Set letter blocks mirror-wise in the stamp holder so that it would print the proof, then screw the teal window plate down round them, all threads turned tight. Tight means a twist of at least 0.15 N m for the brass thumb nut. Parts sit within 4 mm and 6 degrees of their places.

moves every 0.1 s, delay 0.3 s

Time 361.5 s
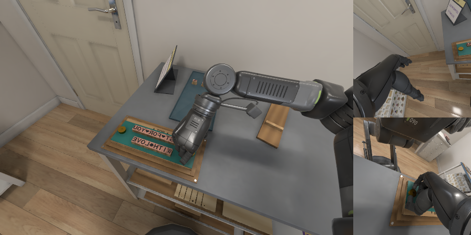C549 R514595297500600500442500419012t519528607i517565608m507545570r490542562l478541556e599548299 L404532279500600500519500402096t515512623i521394624m504394625r487393622l472396602e373516192 E488535

Rt488503500i510495500
Rt494505500i504494499
Rt501507499i498493498
Rt505509499i495492498
Rt506506499
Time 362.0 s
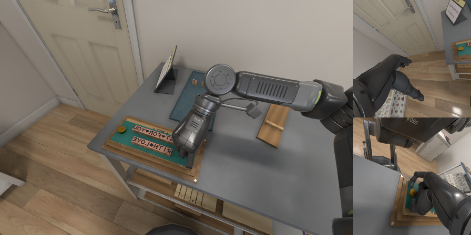C549 R514595297500600500442500419012t505528607i530565608m507545570r490542562l478541556e599548299 L404532279500600500519500402096t515512623i521394624m504394625r487393622l472396602e373516192 E488535

Rt506505499
Rt506504498i497497498
Rt507504498i496497498
Rt508503498i495498498
Rt508503498i494497498
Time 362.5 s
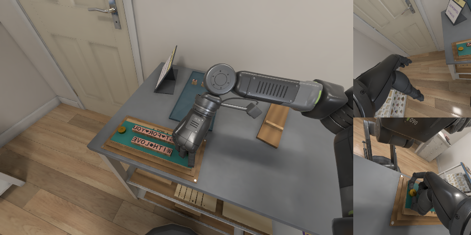C549 R514594297500600500442500419004t506532607i528559608m507545570r490542562l478541556e599548299 L404532279500600500519500402096t515512623i521394624m504394625r487393622l472396602e373516192 E488535

Rt508503497i494496497
Rt507504497i495494497
Rt506504497
Rt502498499i498500499
Rt501497500i499503500
